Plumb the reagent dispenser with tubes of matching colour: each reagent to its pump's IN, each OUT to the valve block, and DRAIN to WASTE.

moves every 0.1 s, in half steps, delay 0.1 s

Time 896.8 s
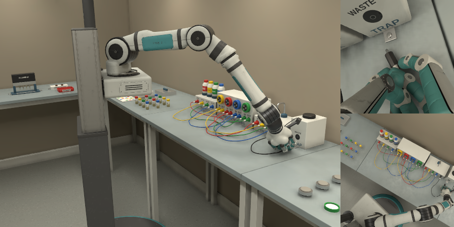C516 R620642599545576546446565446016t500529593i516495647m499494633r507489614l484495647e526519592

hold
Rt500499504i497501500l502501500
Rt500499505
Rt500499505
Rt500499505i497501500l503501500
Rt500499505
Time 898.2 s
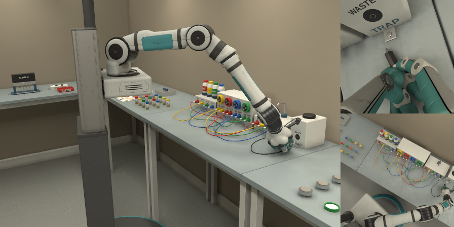C516 R620642599545576546446565446016t500529594i510497647m499494633r507489613l489497647e526519592

Rt500499505
hold
Rt500498503
hold
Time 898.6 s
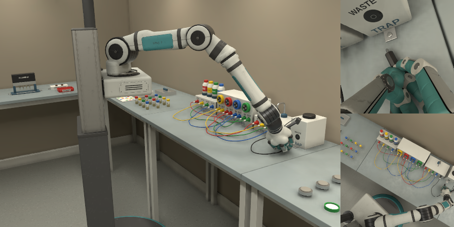C516 R620642599545576546446565446016t500528594i510497647m499493633r507489613l489497647e526519592

Rt500498503
hold
Rt500499504
hold
Rt500499505
Rt500499505
Rt500499505
hold
Rt500498503
hold
Rt500498503
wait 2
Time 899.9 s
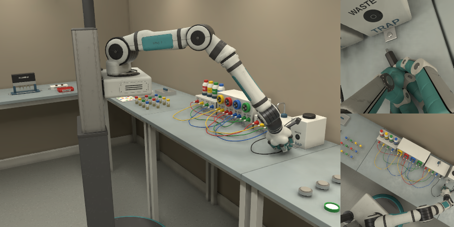C516 R620642599545576546446565446016t500528594i510497647m499493633r507489613l489497647e526519592

R498496501t500499504
R498494501t500499505
R498494501
R497492499t500500505
R497490499
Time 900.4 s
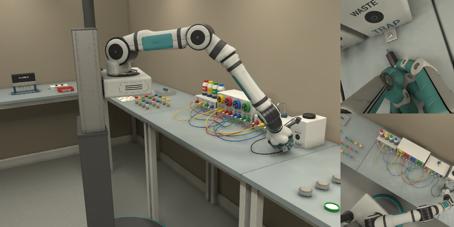C516 R620641599545576546446565446016t500529595i510497647m499494633r507489614l489497647e526518592

R498488501t500498503
R498486501
R498486501
R497490499
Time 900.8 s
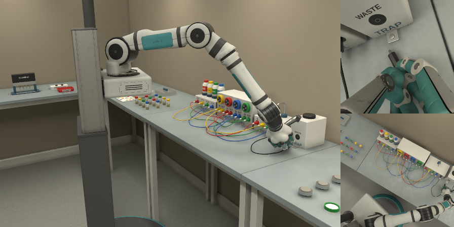C516 R620638599545576546446565446016t500528594i510497647m499494633r507489614l489497647e526516592

R498494501t500499504
hold
Rt500499505
Rt500499505i502499500l498499500
Rt500499505
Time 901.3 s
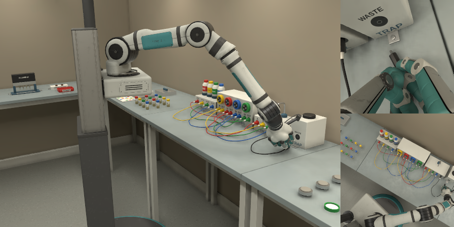C516 R620638599545576546446565446016t500529595i510497647m499493633r507489613l489497647e526516592

Rl498499500
Rt500498503i502499500l498499500
Rt500498502i502499500l498499500
Ri502499500l498499500
Ri503499500l498499500
Rt500499504l498499500
Rt500499505
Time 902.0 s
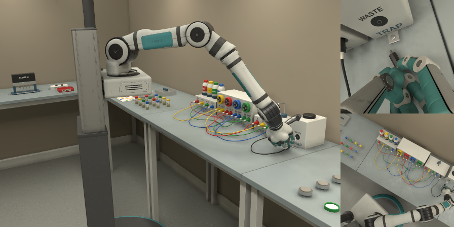C516 R620638599545576546446565446016t500528595i515495647m499494633r507489613l485495647e526516592

hold
Rt500499505
Rt500500505
hold
R497500499t500498503
R497506499
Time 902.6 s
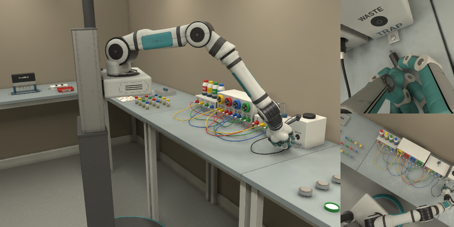C516 R620638599545576546446565446016t500530595i515495647m499494633r507490614l484495647e526516592

R498512501
R498514501
R498512501t500499504
hold
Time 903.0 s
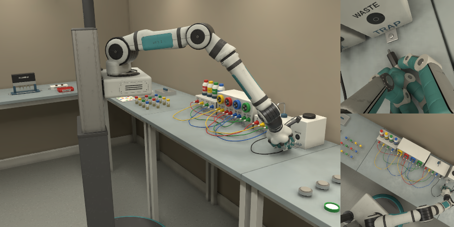C516 R620641599545576546446565446015t500528594i515495647m499494633r507489614l484495647e526518592

R498500501t500499505r503498495
Rt500499505
Rr503498495
Ri497501500l503501500
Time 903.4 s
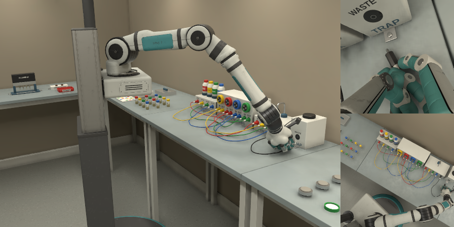C516 R620642599545576546446565446016t500529595i515495647m499494633r507489614l484495647e526519592

Rt500499503
R497498499t500498503r503498495
Ri497501500l503501500
Ri497501500l503501500
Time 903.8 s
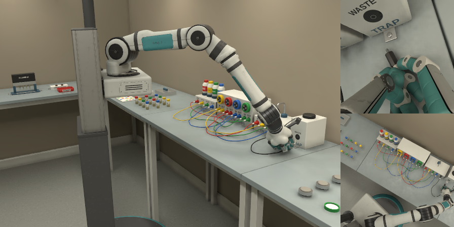C516 R620642599545576546446565446015t500529594i512496647m499494633r507489614l487496647e526519592

Rt500499504
Ri497501500r503498495l503501500
Rt500499505i497501500
Rt500499505l504501499
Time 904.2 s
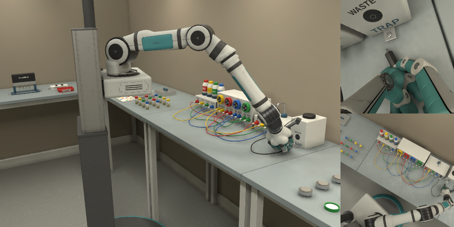C516 R620642599545576546446565446016t500529595i510497647m499494633r507489613l489497648e526519592

Ri498501499r503498495l503501499
Ri497502498l504501498
Rt500499503i495502498l506502497
Rt500498502i495502497
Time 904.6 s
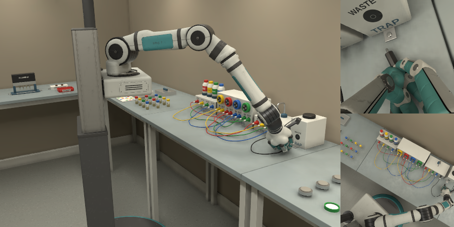C516 R620642599545576546446565446016t500529595i509498647m499494633r507490614l490497648e526519592

Ri494502497r503498495l507501497
Ri494501497l507500497
R498496501t500499504i494500497l507499497
R497494499
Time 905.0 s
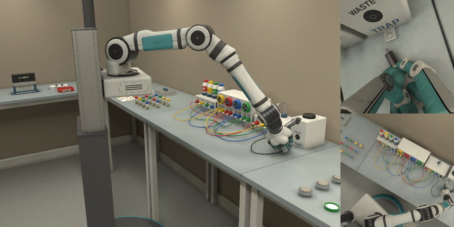C516 R620642599545576546446565446016t500528594i509498647m499493633r507489613l491498648e526519592

R496492500
R495490499
R495488499
R495486499
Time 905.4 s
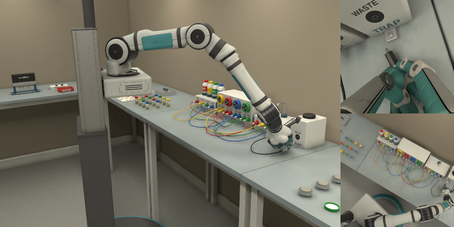C516 R620640599545576546446565446016t500529594i509497647m499493633r507489614l491497648e526517592

R496484500
hold
R498494501
hold
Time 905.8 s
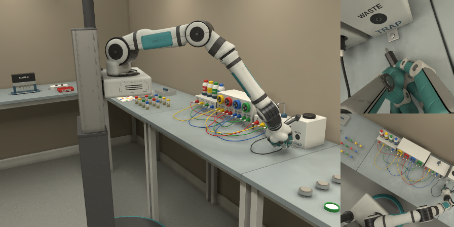C516 R620638599545576546446565446016t500529594i509497647m499493633r507489614l491497648e525515592

hold
R499494503498504501500
R503488505497510502500
R505482509498516504500
R508480509498518504500
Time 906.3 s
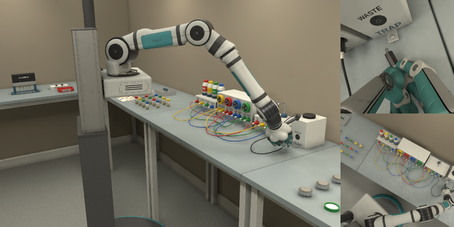C516 R620637599547577543443563448016t500528595i509497647m499493633r507489613l491497648e525512594

R509480511496520505500
R512478512496520505500
R509480511498518504500
R511482510497518502500
